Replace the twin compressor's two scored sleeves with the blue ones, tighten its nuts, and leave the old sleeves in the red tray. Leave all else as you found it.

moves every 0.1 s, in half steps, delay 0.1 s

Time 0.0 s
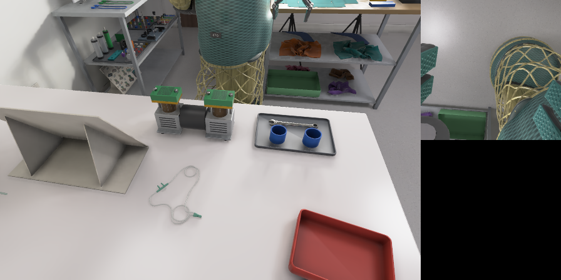C545 R572591513500600500408500538112e452528498

hold
B501500506
B503500520
R502500500 B506500538
B509500552
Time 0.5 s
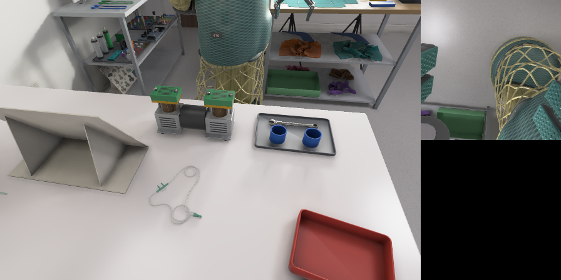C545 R577590516500600500405500533112e459528493

B510501558
B510501558
R502500502 B509500550
B506500536
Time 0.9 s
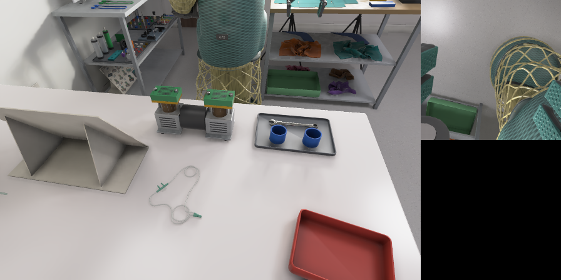C545 R590591523500600500401500516112e477528482

R498500500 B503500518
hold
hold
hold
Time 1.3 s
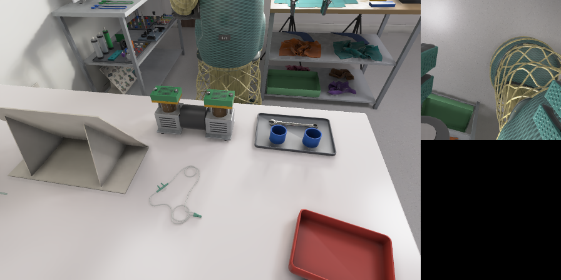C545 R592591525500600500401500513112e481528480

hold
R493514452500520500460
R487530405500540500460
R482536384500546500460
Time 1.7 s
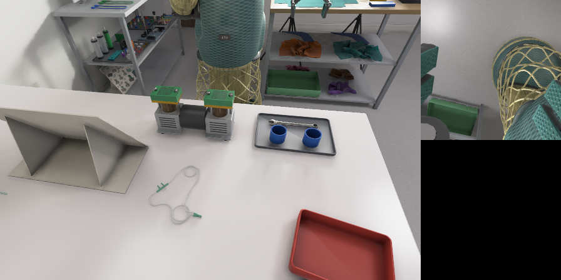C545 R591594515500600500404500528096e476529478

R483534386500546500460
R483532388500548500477
R483534386498548500500
R483534386498548500500
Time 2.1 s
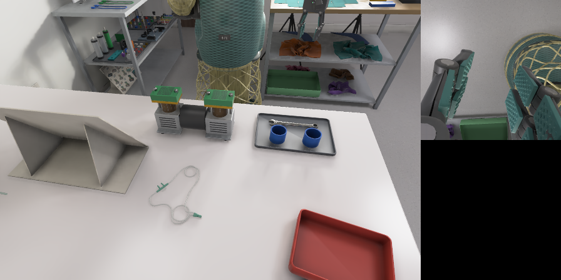C545 R587602490500600501420499560050e468532475

R485534388498546500500
R485534388498546500500
R483534386498548500500
R483534388498548500500
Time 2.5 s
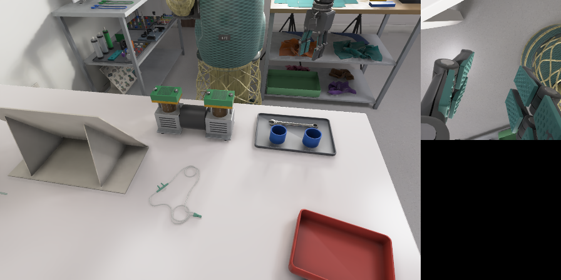C545 R584609466500600501446499584050e465536473

R483534388498546500500
R483534386498546500500
R485534386498548500500
R485534386498548500500
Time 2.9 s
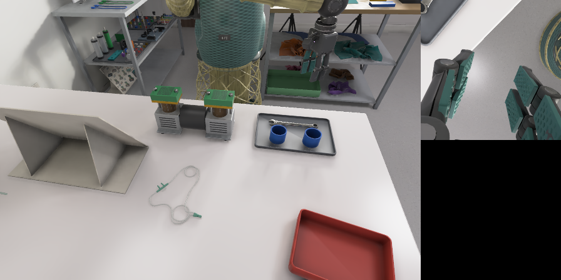C545 R580617441500600501479499598050e465542470

R485534390498546500500
R484532392496544499500
R487530401496542499500
R491522428498532500500
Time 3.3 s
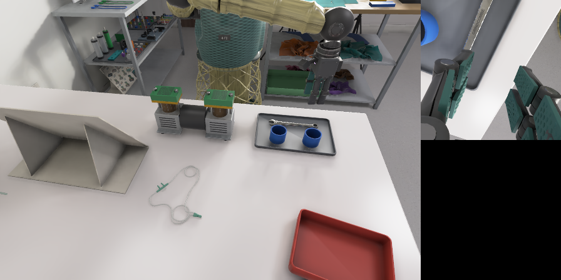C545 R577624418500600501513499599050e469549468

R493514454498520500500
R497504477
R501500494498502500500
hold
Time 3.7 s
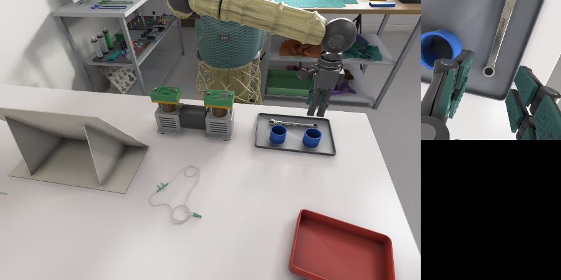C545 R576626411500600501522499598050e471551468

hold
R487520504498500500478e488496500
R472540508
R466548509500498500500
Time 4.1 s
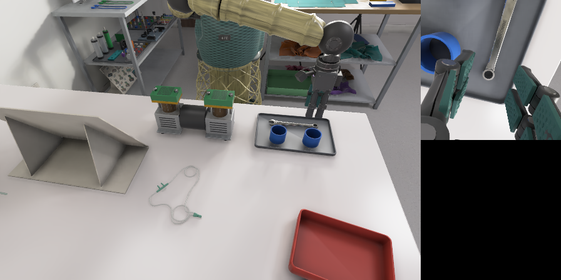C545 R573630412500600500522500598030e468551467

R468546509
R470548511
R470544510
R481534505
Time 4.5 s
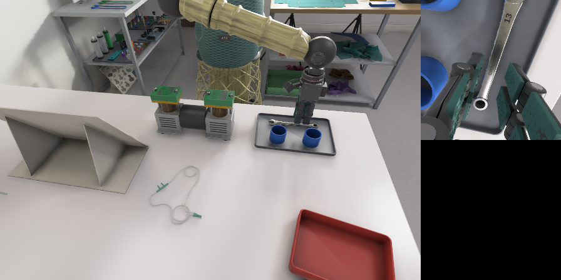C545 R567641414500600500521500598028e461554466

R494526501
R500518500
R500512500
R500506500
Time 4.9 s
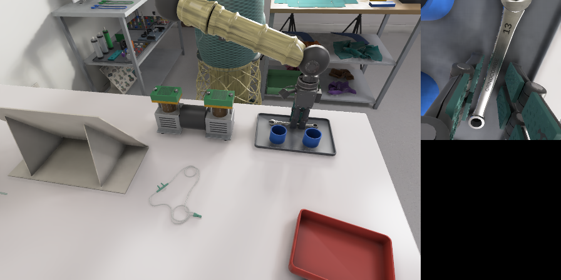C545 R566645414500600500521500598028e460556465

hold
hold
R500502500
R500504500
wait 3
R500502500500500500472
hold
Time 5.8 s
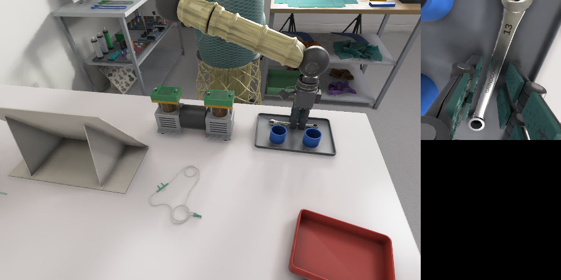C545 R566645414500600500521500598028e461557465

hold
R500500500
R500498500
R500488500
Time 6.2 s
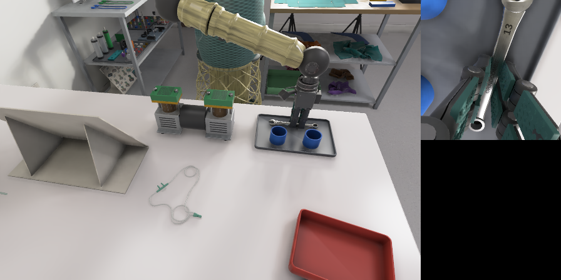C545 R566645414500600500521500598013e461557465

R500472500
R502448502
R497428504500496500500
R480416509500482500500
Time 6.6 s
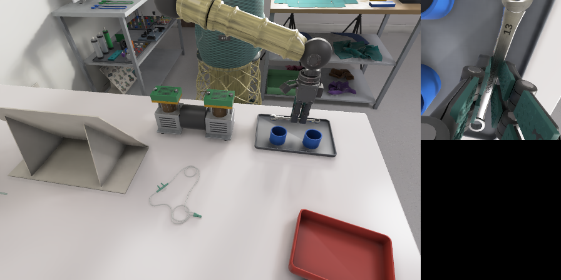C545 R566635415500600500520500598013e459552467

R461416518500464500500
R443420526500450500500
R435420530502442502500
R431420530502438502500
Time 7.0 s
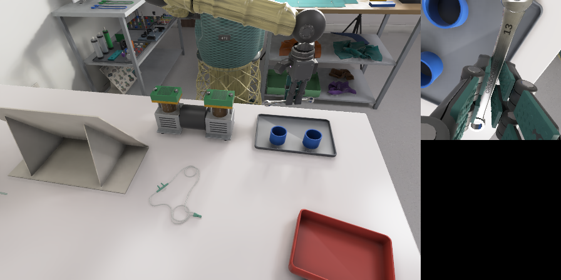C545 R554617420500600499485501599013e445543470

R430422532502438500500
R426432533502438500500
R420444534502438502500
R411466539502438502500
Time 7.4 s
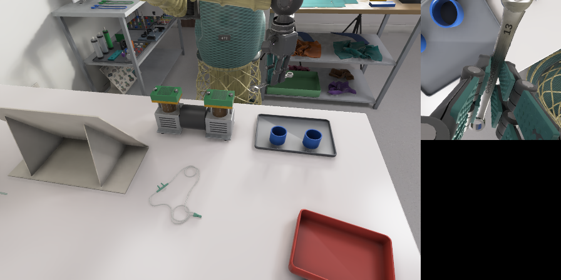C545 R538602427501600499442501581013e427539475

R404486542502438502500
R407502540502442502500
R422508534502452502500
R452512521502470502500
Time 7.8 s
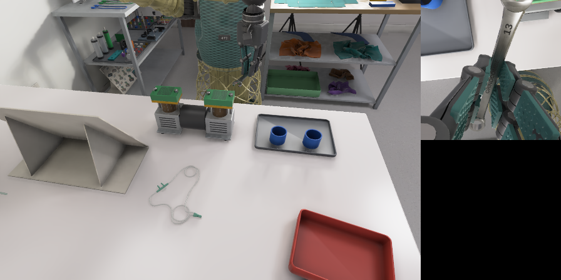C545 R519601435501600499414501551013e406542480

R480516509502486500500
R495514503
R498506502
hold
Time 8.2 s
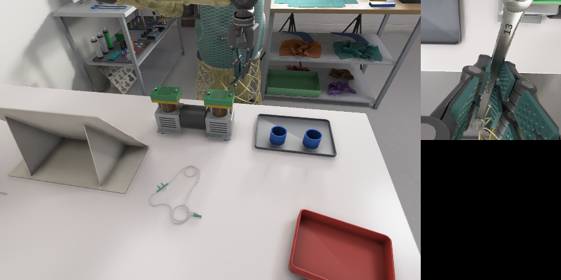C545 R516603436500600500411500545013e403544481

hold
R502500500
hold
R502498500
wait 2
R502498500
hold
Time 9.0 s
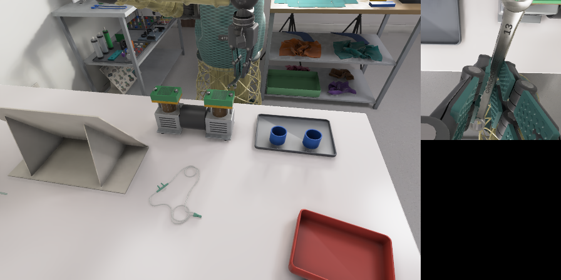C545 R516603436501600500411500545013e404544481

hold
hold
R497512491500498502500
R494524485
R496520489500498500500
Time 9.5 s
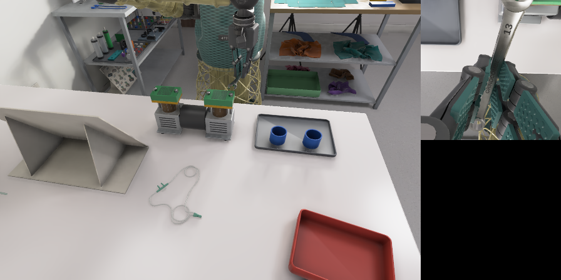C545 R516605435500600500410500544013e404545480

R499506496
R499500494
R498500486
R495500479
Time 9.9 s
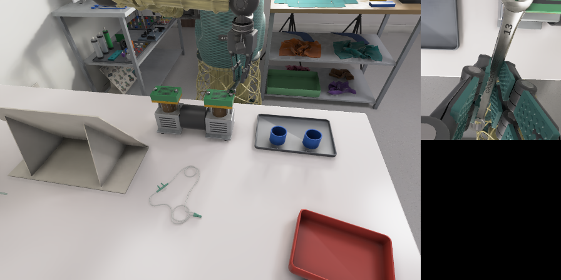C545 R515607433500600500410500544013e404546480

R497500483
R500498490
hold
R500500498
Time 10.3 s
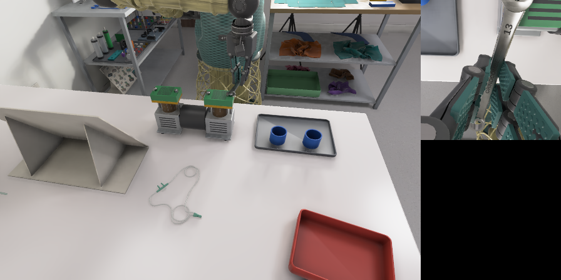C545 R515607431500600501410500544013e404547479

hold
R498500500498496500500
R490498502498486500500
R483498505500476500500
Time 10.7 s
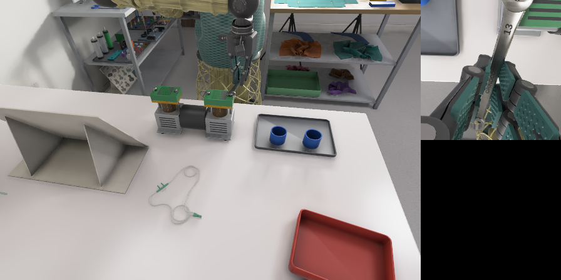C545 R514607431500600500409500542013e403547480

R479498507500470502500
R475498506500466502500
R473498506500464502500
R471498504500464502500
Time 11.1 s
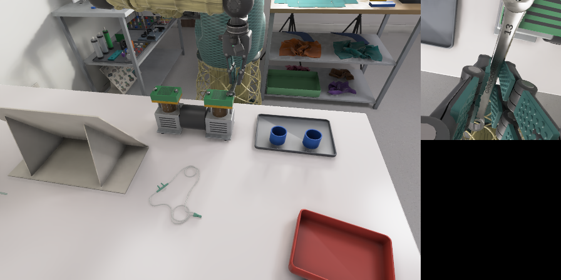C545 R510607432501600500403501523013e399549481

R473498502500466502500
R474500500500468502500
R474500498500468502500
R474500496500468502500
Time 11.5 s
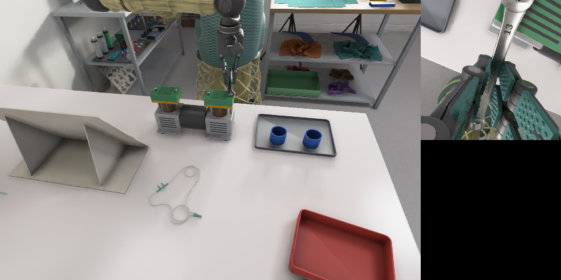C545 R504607433501600500400501498013e394552483

R476500496500470502500
R479500495500472502500
R486500496500482502500
hold
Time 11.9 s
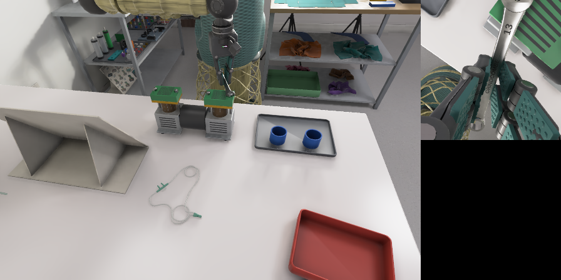C545 R499607432500600500403500476013e391553484

hold
R494498511
R489494521
R486476522500502500500
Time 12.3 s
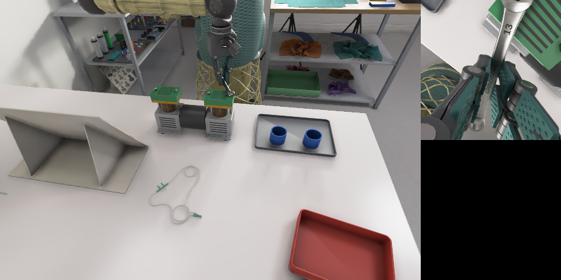C545 R498607433499600500403499476013e389553485

R491462519500508500500
R498468514500528500500
R500482510500550500500
R503494509500564500500e499484506
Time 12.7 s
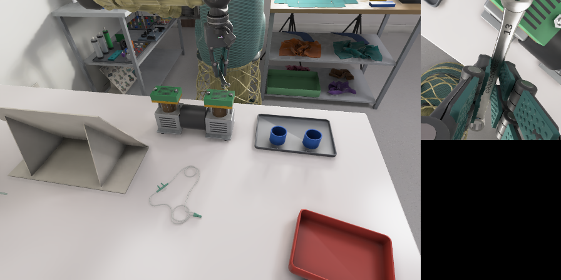C545 R497601437500600500400500490013e388548488

R503500509500568498500e499486506
R503506507500560498500
R501512506500546500500
R501520504500528500500
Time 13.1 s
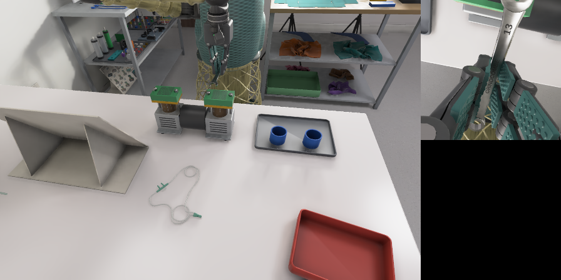C545 R497601439500600500407500537013e388545489

R502522500
R500512500500502500500
R500504500
hold
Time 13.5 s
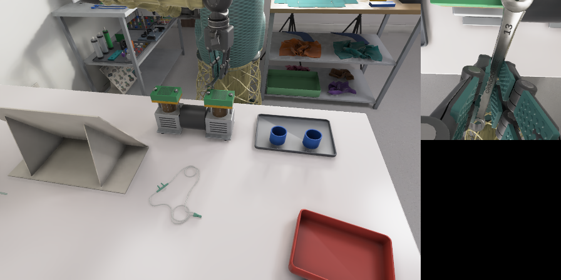C545 R497605439500600500410500545013e388546489

hold
hold
hold
R500500502
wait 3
R501506496500502500500
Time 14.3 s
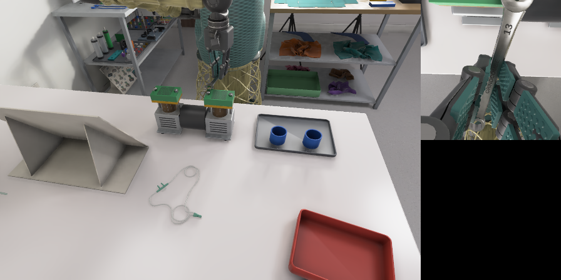C545 R497605439500600500410500544013e388546489

R501512492
R500510486500502500500
R497502481
R497498483
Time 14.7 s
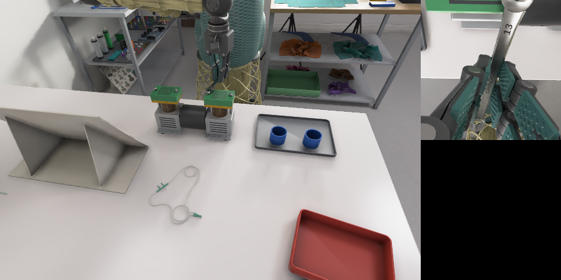C545 R497607436500600500411500546013e388547488

R496498485
R500498490
hold
hold
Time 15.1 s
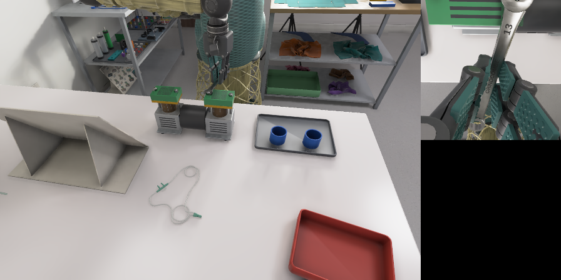C545 R497607434500600501411500546013e389547487

hold
R490500502498486500500
R481500505500474500500
R477498506500470500500
R475498506500468502500
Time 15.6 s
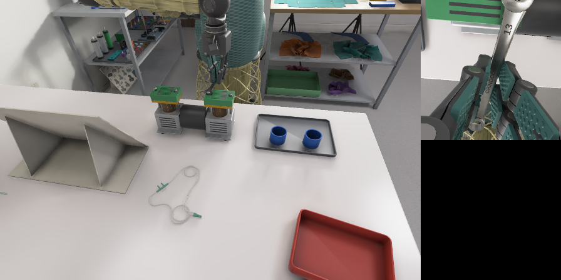C545 R495607435501600500407501536013e385549489

R473500504500466502500
R471500504500466502500
R471500502500468502500
R472500500500468502500
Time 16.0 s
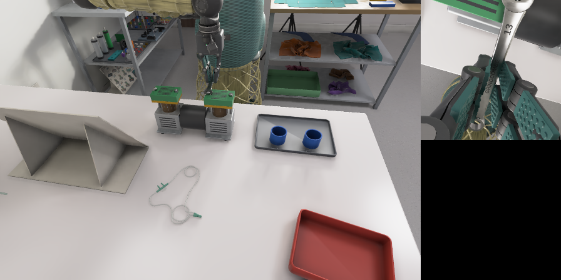C545 R489607436501600500401501512013e381551491

R472500498500470502500
R474500496500470502500e485516506
R475498494500470502500
R477498494500472502500
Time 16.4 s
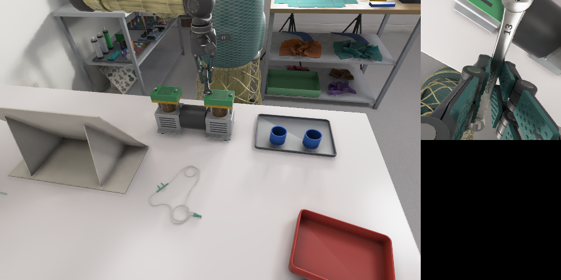C545 R484607436501600500401501488013e377554493

R486500496
R496500497498496502500
hold
hold
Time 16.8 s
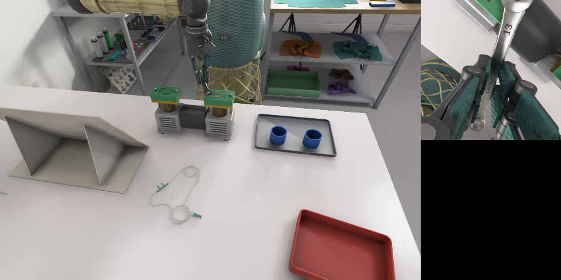C545 R481607436500600500403500477013e376555494

R495498509
R489494521500502500500
R486476524
R487462520500508500500
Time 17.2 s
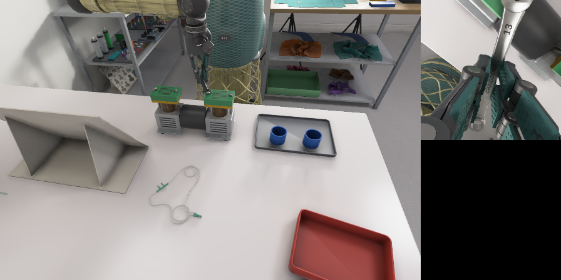C545 R480606438500600500403500477013e373554496

R483468516500530500500
R477482515500552500500
R474494514502562500500
R474498514502564500500e480490523
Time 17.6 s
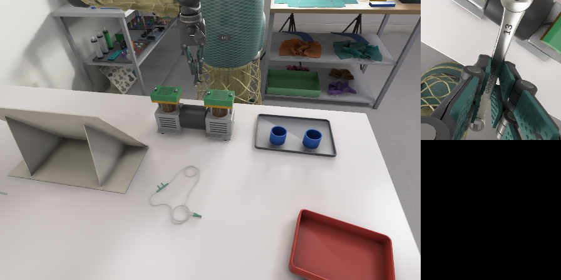C545 R475601442500600500400500505013e370549501

R478506513500558500500e481498519
R480514509500548500500
R489520506500528500500
R497520504500510500500
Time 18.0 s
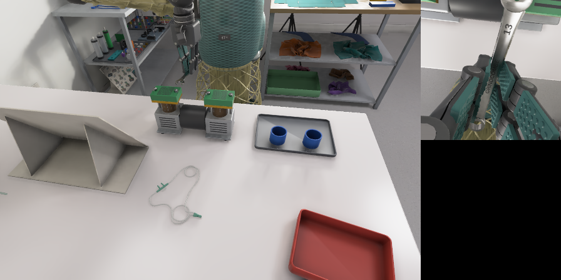C545 R471603444500600500410500544013e366549505

R500512500
hold
hold
hold
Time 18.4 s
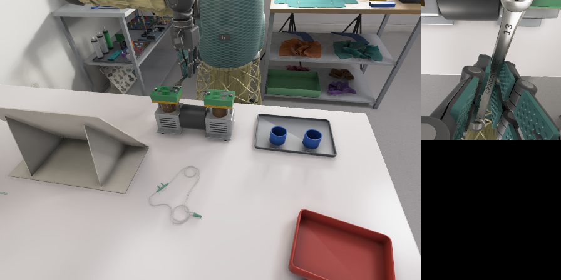C545 R470605444500600500411500545013e366550505

R498506498500496500500
R497512495500494500500
R496510489
R497504483
